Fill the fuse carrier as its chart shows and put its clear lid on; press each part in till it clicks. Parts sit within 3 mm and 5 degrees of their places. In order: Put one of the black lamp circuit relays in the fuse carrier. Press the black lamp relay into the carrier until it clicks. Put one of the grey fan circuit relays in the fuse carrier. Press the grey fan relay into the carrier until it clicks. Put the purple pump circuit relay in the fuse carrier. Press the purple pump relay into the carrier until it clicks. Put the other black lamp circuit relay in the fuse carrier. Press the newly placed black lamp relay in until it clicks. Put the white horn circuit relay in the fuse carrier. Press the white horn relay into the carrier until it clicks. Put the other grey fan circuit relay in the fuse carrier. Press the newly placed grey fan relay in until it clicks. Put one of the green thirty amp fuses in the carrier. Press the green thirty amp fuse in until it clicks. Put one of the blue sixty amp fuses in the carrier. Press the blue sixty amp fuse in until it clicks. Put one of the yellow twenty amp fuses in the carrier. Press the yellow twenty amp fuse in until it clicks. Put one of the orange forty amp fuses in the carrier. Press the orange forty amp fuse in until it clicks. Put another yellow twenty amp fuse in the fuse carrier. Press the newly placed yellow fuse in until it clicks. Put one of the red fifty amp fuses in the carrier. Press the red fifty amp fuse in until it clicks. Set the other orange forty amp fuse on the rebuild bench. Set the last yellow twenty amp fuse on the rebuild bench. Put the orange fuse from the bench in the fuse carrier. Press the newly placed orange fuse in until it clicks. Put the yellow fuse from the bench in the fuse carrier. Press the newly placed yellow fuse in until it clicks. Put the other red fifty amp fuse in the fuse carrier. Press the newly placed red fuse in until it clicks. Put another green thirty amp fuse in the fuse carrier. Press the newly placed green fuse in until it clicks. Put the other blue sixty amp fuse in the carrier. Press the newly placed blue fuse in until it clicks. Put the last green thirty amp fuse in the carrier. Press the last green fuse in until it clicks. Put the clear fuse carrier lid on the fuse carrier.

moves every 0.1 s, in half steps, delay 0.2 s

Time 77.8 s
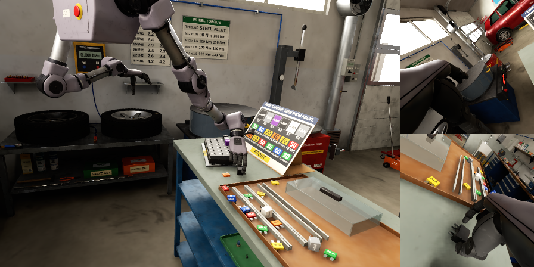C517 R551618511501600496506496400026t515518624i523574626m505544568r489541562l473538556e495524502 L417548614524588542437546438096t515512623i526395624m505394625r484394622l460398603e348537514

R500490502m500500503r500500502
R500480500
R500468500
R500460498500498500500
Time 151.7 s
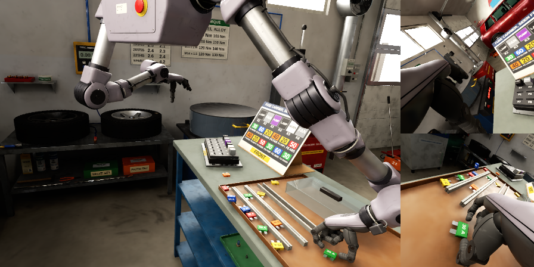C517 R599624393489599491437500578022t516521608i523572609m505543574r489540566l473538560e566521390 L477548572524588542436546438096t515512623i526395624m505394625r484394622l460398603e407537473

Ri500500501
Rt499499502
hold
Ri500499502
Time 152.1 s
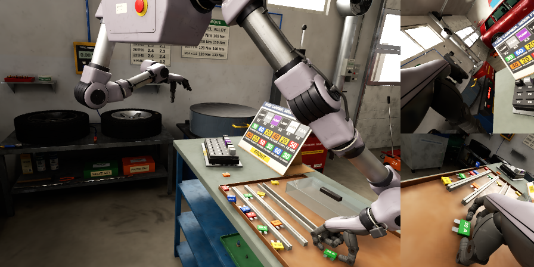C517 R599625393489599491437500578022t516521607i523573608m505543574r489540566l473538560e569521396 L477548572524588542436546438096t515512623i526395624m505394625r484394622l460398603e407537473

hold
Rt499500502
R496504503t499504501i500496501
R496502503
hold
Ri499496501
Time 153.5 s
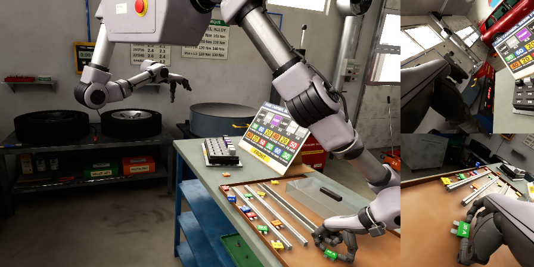C517 R599625393489599491437500578018t515522608i522565610m505543574r489540566l473538560e567521392 L477548572524588541436546438096t515512623i526395624m505394625r484394622l460398603e407537473

R500458498t501502500i500499499
R500454500t501505499i500498498m500500498r500500499l500500498
R498466500t501508498i500495496m500500497r500500497
R498488500m500500497l500500497
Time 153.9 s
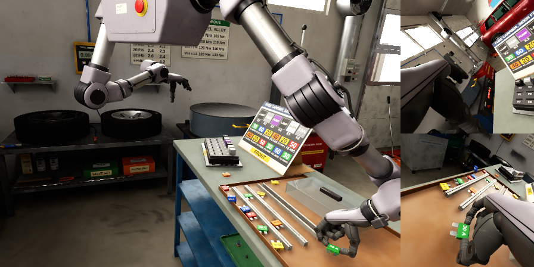C517 R599618393489599491437501578016t515522608i522562610m505543574r489540566l473538560e563518381 L477548572524588541436546438096t515512623i526395624m505394625r484394622l460398603e407537473

R498500502i499491496m500500497r500500497
Ri499491497m500500497r500500497l500500498
Rm500500497l500500498
Rt500505498m500500497r500500497l500500498
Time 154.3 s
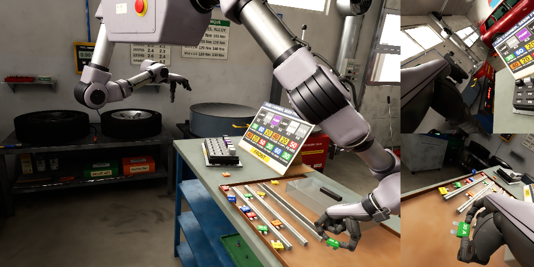C517 R599615393489599491437500578014t516525608i522563610m505543570r489540562l473538557e562515376 L477548572524588541436546438096t515512623i526395624m505394625r484394622l460398603e407537473

hold
Ri499491496m500500497r500501497l500501498
hold
R498500502m500500497r500501498l500501498
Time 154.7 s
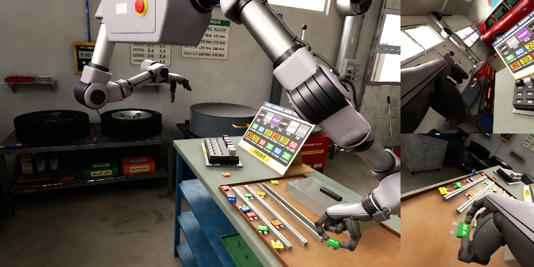C517 R599615393489599491437500578014t515525609i522563611m505543567r489540559l473538555e563515376 L477548572524588542436546438096t515512623i526395624m505394625r484394622l460398603e407537473

hold
R500500500
R506492515498502498500m500501499r500501499l500501499
R517476544495504497500
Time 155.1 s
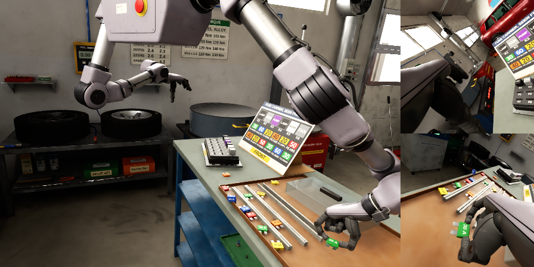C517 R598615393489599491437500578014t515525609i522563611m505543564r488541557l473539552e562515376 L477548572524588542436546438096t515512623i526395624m505394625r484394622l460398603e407537473

R526460571493508493500
R530448584492510489500
R527442589492512487500
R526436593494514485500
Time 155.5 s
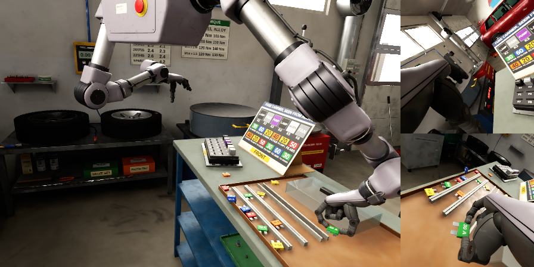C517 R602610403492599487441505580014t515525609i522563611m505544563r488542556l472540552e563513373 L477548572524588542436546438096t515512623i526395624m505394625r484394622l460398603e407537473

R523438588496516484500
R520440580498516484500
R513454561500512488500
R507476531
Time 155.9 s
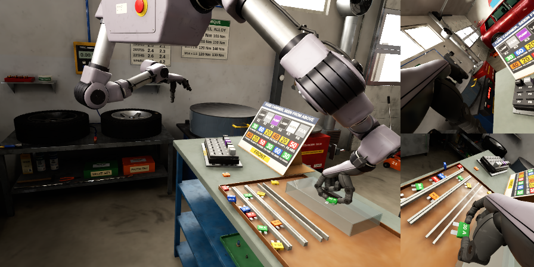C517 R608597421501599483450515585014t515525609i522563611m505544563r488542556l472540552e564509370 L477548572524588542436546438096t515512623i526395624m505394625r484394622l460398603e407537473

R501494508502502498500
hold
hold
hold
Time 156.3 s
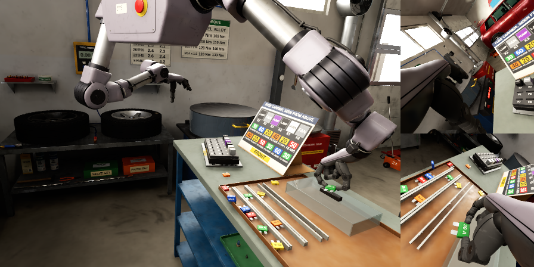C517 R609593427505598483454517587014t515525609i522563611m505544563r488542556l472540552e565507369 L477548572524588541436546438096t515512623i526395624m505394625r484394622l460398603e407537473

B501503502
B503509507
B507518515
B510528523
B514538530
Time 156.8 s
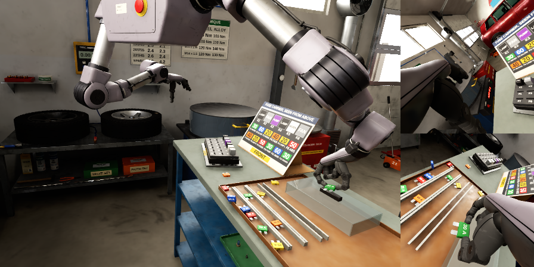C517 R609593429505598483453517587014t515525609i522563611m505544563r488542556l472540552e565507370 L476548573524588542437546438096t515512623i526395624m505394625r484394622l460398603e406537474

B516546537
B519554543
B520560548
B522564552
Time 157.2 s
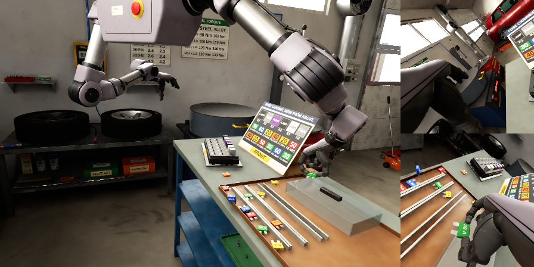C517 R602593453506598484447517583014t515525609i522563611m505544563r488542556l472540552e563507391 L458548586520588543442546433096t515512623i526395624m505394625r484394622l460398603e396537481

B522568555
B522569555
B523570556
B523568556
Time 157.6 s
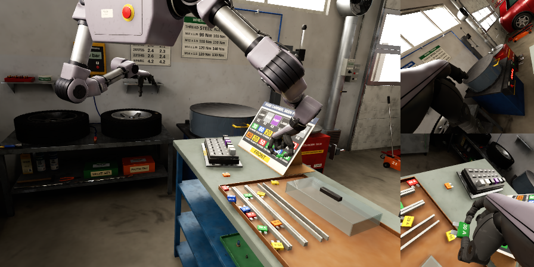C517 R585593495508599485435517574014t515525609i522563611m505544563r488542556l472540552e555507428 L423548606514588546452547426096t515512623i526395624m505394625r484394622l460398603e377537493

B521564552
B520561549
B518554543
R504500497 B517548539
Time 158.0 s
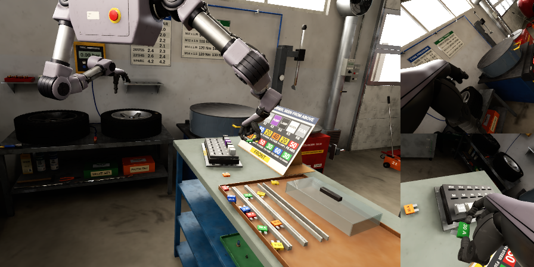C517 R560592537511598486424517563014t515525609i522563611m505544563r488542556l472540552e541507466 L383548622507588547464546419096t515512623i526395624m505394625r484394622l460398603e355537503

Rt502505498r500501500l500501499 B514539532
B511529524
B507519516
B503510509
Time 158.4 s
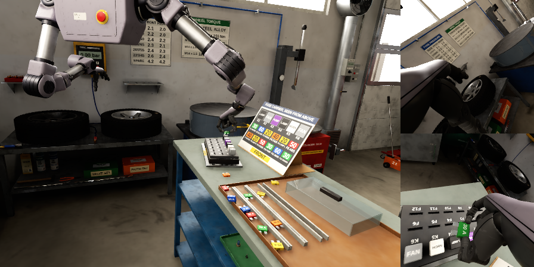C517 R537593565512598488418517554014t515525609i522563611m505544563r488542556l472540551e527507492 L352548629501588548474547416096t515512623i526395624m505394625r484394622l460398603e338537508

hold
hold
hold
hold
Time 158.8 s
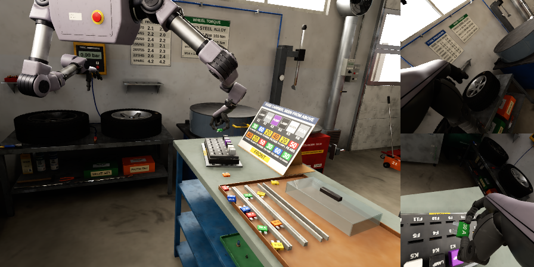C517 R531593571513598488416517552014t515525609i522563611m505544563r488543556l472541551e523507499 L343548630500588548476546415096t515512623i526395624m505394625r484394622l460398603e333537508

hold
hold
R492502515502510502500
R485504533504522501500
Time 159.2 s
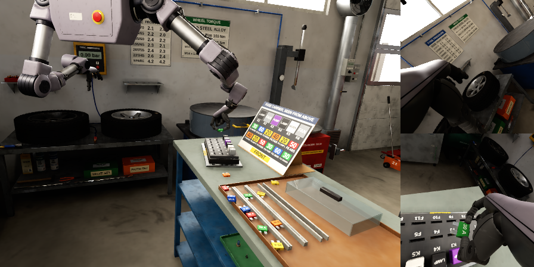C517 R532593571513598488416517552014t516525609i522563611m505544563r488543556l472541551e523507498 L344548630500588548476546415096t515512623i526395624m505394625r484394622l460398603e334537508

R478506546505530503500
R477506550507534503500
R475508552507536503500
R474508554507536505500
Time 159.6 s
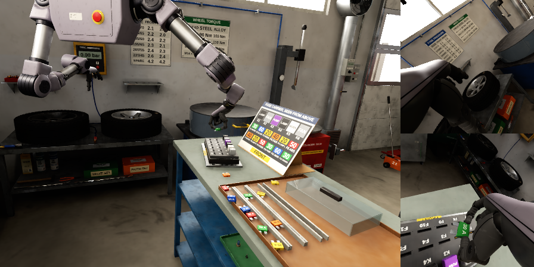C517 R528594578509599489425514565014t516525609i522563611m505544563r488543556l472541551e520510499 L344548630499588548476546415096t515512623i526395624m505394625r484394622l460398603e334537508

R474508556507536505500
R476510558507536505500
R474512558505536505500
R474514560505536507500
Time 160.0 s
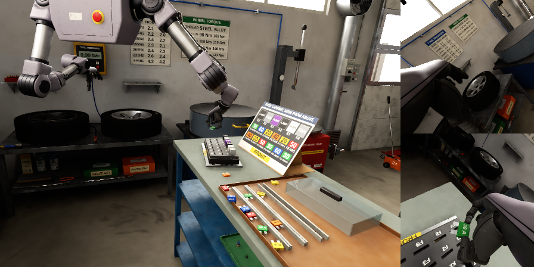C517 R523595589503600491444509582014t516525609i522563611m505544563r488543556l472541551e513518502 L344548630499588548476546415096t515512623i526395624m505394625r484394622l460398603e334537508

R474518560503536508500
R474524558503536508500
R472530559503536508500
R472536557503536508500
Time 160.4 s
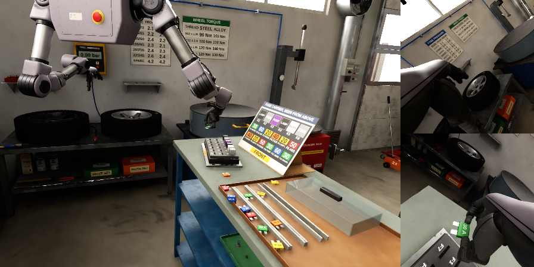C517 R517599601495600494466504594014t516525609i522563611m505544563r488543556l472541551e504527508 L344548630499588548476546415096t515512623i526395624m505394625r484394622l460398603e334537508

R472544557503536506500
R470550555503536506500
R469554551503534506500
R474552542503528504500
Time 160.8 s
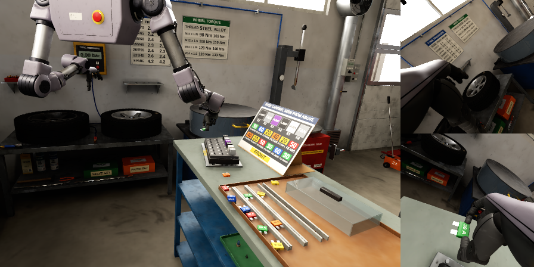C517 R511607613489599498492501600014t516525609i522563611m505544563r488543556l472541551e492535518 L344548630499588548476546415096t515512623i526395624m505394625r484394622l460398603e334537508

R484552527502518502500
R494552511
R500548500
R502542498500500498500
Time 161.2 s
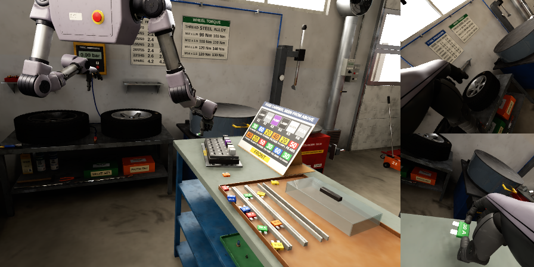C517 R506617621485599501508500600014t516525609i522563611m505544563r488543556l472541551e481538528 L344548630499588548476546415096t515512623i526395624m505394625r484394622l460398603e334537508

R500530498
R502520500
R502510500
R500504500
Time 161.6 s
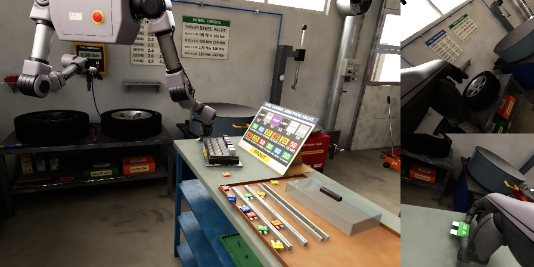C517 R506625621486599501508500600014t516525609i522563611m505544563r488543556l472541551e480538534 L344548630499588548476546415096t515512623i526395624m505394625r484394622l460398603e334537508

hold
hold
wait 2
R502502500
hold
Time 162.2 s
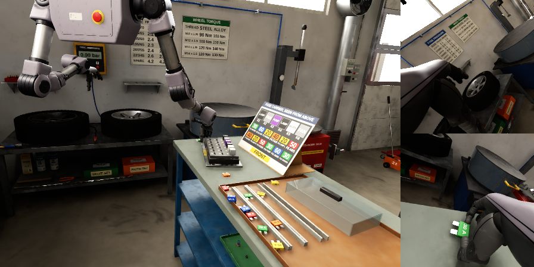C517 R507626621486599501508500600014t516525609i522563611m505544563r488543556l472541551e480538534 L344548630500588548476546415096t515512623i526395624m505394625r484394622l460398603e333537508

R502500500
hold
hold
hold
